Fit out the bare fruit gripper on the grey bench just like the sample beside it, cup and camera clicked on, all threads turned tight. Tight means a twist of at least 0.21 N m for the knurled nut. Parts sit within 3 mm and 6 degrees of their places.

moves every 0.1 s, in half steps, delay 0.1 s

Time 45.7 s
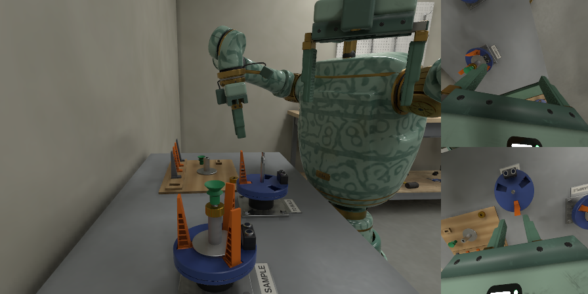C514 R508530417516599500504499400036e508485489 L543507341500600500582500443110e612472347

R432504581501500506500
R429522583501498506500e468512575
R432528581501498506500e471520576
R432530581500500507500
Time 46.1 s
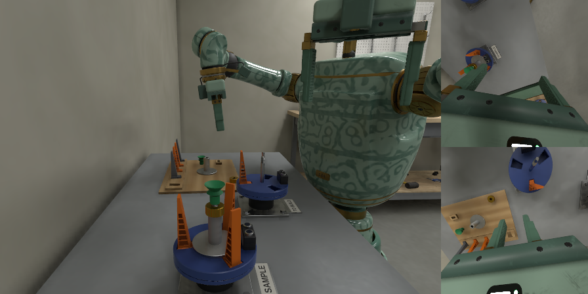C514 R494533434511599500505499400036e501486505 L543507341500600500582500443110e613472347

R430530582500500507500
R431528584501498506500
R433528583501498506500
R432528581501500506500
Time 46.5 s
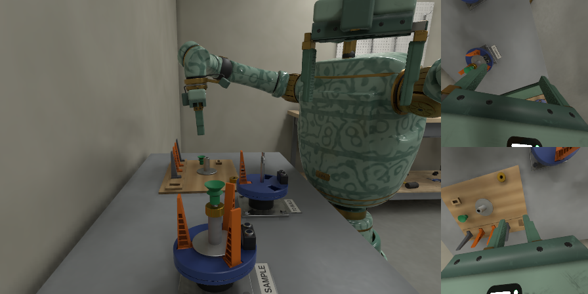C514 R480540451507600500506499400036e498489520 L543507341500600500582500443110e612472347

R432530581501500506500
R432530581501498506500
R435528577501498506500
R441526569501500506500
